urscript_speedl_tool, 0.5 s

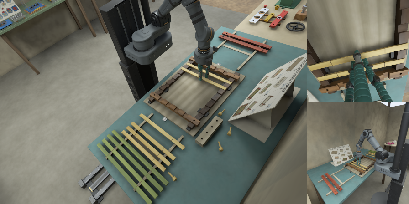R 162 837 810, 0 100 0, -97 0 24, 30. Base. Camera 869, -15 78 61, 98 18 0

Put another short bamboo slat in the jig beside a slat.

speedl(in_tool([0.000, 0.000, 0.004, 0.00, 0.00, 0.00]), a=5)
rq_move(166)
set_base([0.000, 0.000, 0.000])
